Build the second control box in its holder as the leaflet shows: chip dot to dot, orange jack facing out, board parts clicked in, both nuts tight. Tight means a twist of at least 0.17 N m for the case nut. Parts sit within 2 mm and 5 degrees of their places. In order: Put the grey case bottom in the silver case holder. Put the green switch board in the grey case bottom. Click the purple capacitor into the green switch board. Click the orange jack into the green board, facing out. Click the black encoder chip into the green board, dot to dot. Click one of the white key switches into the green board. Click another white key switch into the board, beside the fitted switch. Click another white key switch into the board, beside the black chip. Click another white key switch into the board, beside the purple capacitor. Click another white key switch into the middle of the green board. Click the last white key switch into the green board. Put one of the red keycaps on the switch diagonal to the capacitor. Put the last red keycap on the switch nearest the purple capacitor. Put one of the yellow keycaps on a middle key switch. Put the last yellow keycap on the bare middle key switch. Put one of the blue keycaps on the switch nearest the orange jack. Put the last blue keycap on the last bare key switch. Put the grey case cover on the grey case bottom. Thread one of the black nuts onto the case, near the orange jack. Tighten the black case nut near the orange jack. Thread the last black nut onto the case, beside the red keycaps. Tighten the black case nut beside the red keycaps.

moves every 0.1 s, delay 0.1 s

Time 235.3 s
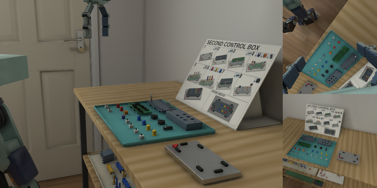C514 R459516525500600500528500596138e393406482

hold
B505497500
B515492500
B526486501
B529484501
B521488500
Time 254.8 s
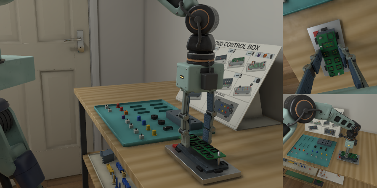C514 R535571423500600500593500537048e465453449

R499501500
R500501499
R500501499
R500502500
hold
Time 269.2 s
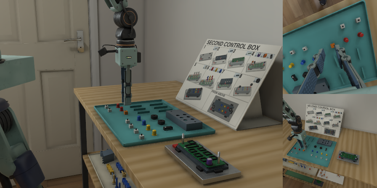C514 R485569509500600499472501596032e440428485

R499506501
hold
hold
hold
R501506500
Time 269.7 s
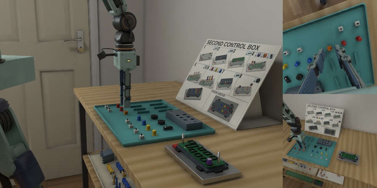C514 R485572511500600500468500595032e441429485

R501512500500499500500
R500514500
R500511500
R500508500
R500505500
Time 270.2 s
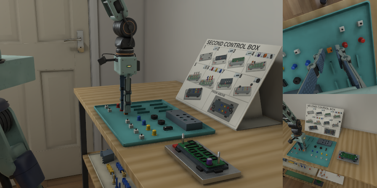C514 R485577511500600500467500594032e444432487

hold
hold
R500500500500500500468
hold
hold
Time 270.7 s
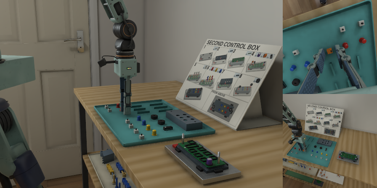C514 R485578511500600500467500594029e445433487

hold
hold
hold
R500499499
R501493497
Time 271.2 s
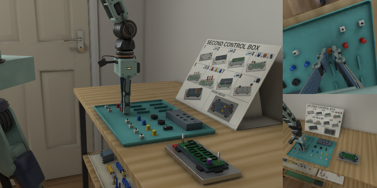C514 R485578511500600500467500594013e445433487

R503487494
R509484485500499500500
R515483475
R521483466
R524485460
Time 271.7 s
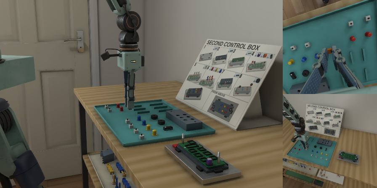C514 R490571502500600500466500594013e443429481

R525487457
R526489457499499500500
R526491457
R525492457
R526492456
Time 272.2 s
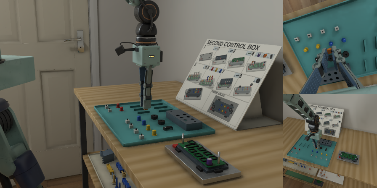C514 R505564480500600500465500594013e447428467

R527492456
R526494456
R526496456500499499500
R526497456
R526497456
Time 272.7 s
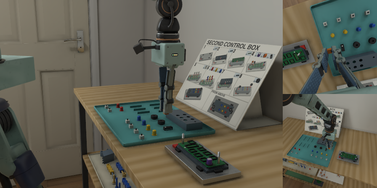C514 R519561456500600500464500593013e452433454

R525499459
R523501462
R518504469499499500500
R514506476
R509509486
